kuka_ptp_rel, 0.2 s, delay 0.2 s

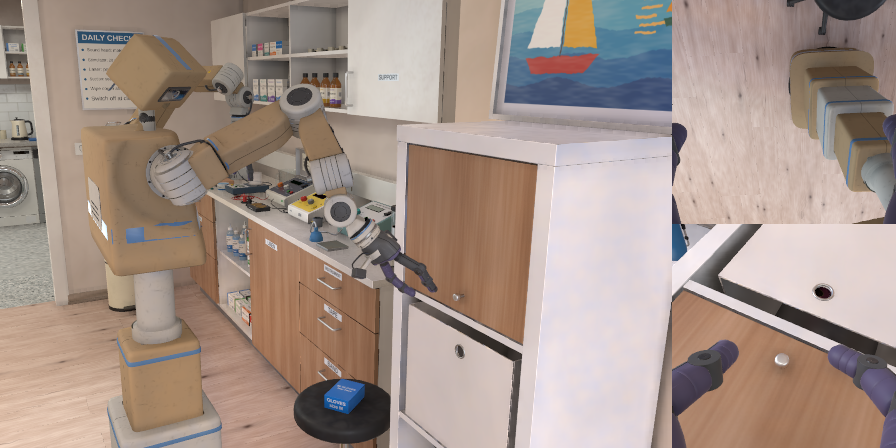R joints 120 3 118 117 51 -30 55, 423 -570 1157, 62 -33 -72, 0 91 -41, 59, tips 0 -39 146, 0 37 146. L joints 143 34 -118 106 -84 42 -116, 351 280 1284, 0 0 -100, 0 -100 0, 126, tips 0 75 146, 0 -74 147. Torso joints 662. Camera -287 -1518 1578, 46 85 -24, 88 -48 0

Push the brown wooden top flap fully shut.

R: PTP_REL {A1 0.02, A2 0.02, A3 -0.01, A4 0.03, A5 0.02, A6 -0.01, A7 -0.05}
R: GRIP(60.2)
L: PTP_REL {A1 0.02, A2 0.02, A3 0.02, A4 0.05, A5 0.00, A6 0.00, A7 0.03}
